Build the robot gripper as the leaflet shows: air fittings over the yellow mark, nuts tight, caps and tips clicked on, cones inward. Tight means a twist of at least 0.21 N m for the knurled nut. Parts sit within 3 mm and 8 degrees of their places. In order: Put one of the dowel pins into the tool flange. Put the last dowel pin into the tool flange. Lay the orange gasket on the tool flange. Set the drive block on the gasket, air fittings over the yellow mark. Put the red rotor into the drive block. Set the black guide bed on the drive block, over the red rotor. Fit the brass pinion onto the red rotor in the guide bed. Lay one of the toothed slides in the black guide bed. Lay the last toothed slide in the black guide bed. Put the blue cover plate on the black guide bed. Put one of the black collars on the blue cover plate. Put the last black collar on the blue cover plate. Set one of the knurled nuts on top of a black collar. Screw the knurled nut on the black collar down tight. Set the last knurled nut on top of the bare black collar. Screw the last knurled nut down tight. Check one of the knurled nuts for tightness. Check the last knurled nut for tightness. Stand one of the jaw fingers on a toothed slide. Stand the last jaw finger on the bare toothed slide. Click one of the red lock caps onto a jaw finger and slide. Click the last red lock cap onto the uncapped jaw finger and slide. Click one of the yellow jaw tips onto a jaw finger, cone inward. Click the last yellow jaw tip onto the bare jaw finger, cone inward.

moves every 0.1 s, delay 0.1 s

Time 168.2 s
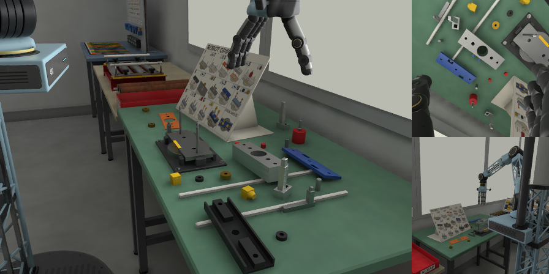C521 R540534465501600500415500553153t500408676i530590678m500590678r470590678e440410440

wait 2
Ri500504499r500504499
Ri500514494r500514494
Ri500522488r500522488
Ri500520488r500520488
Ri500516489r500516489
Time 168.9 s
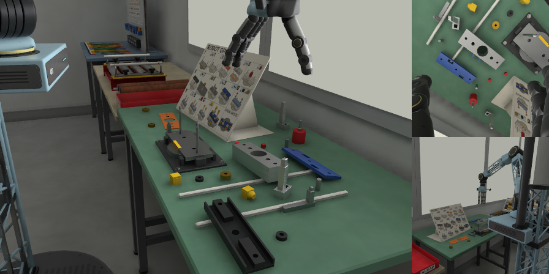C521 R540534465501600500415500553153t500407676i530610668m500590678r470610668e440410440

Ri500513489r500513489
Ri500510492r500510492
hold
Rt500501500
R501501500t500504500m500496500
R503503501t500507500m500493500
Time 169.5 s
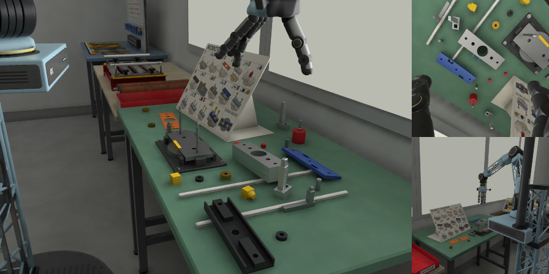C521 R540534465501600500415500553153t500408676i530625657m500590678r470625657e440410440

R505505501t500510500m500490500
R508507502t500510500m500490500
R511511503t500509499m500490499
R516515504t500508499m500490499
R519518504t500506500m500490500
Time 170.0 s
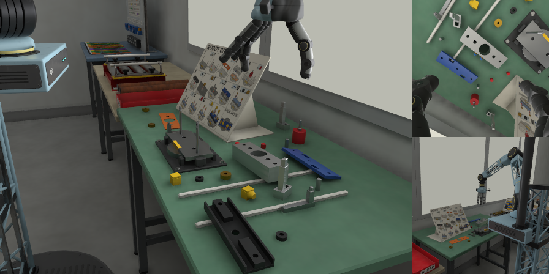C521 R544538466500600500415500553128t500422676i530625657m500574678r470625657e446415440

R521520504t500506500m500490500
R521521505t500507500m500489500
R522522506t500508500m500489500
R522522507t500508500m500489500
R520523509t500508500m500489500
